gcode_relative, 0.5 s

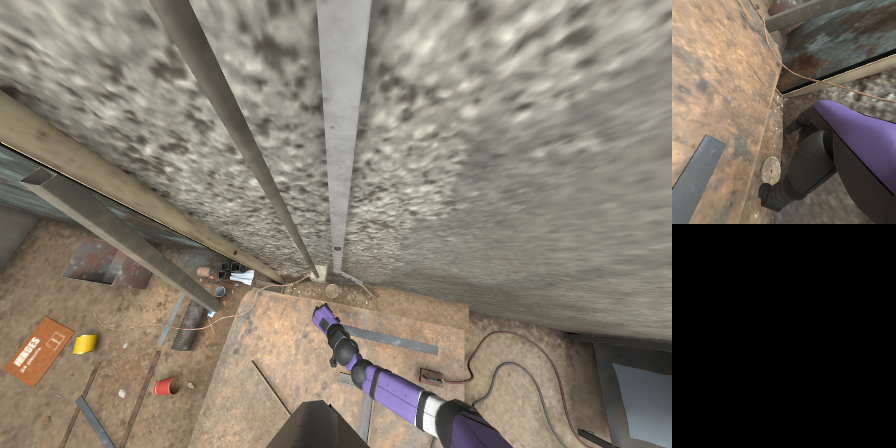R 261 -8 102, 9 -36 -93, 97 26 -1, 49, tips 15 1 122, 16 93 121, 6 36 87, -9 31 78, -18 32 70. Base. Camera 238 -42 1081, 24 -27 -93, -74 -67 0

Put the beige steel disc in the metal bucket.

G91 G1 X0.0 Y0.0 Z0.0 A0.0 B0.0 C0.0 S49.5
M100 (base) 9.8 -16.3 0.9
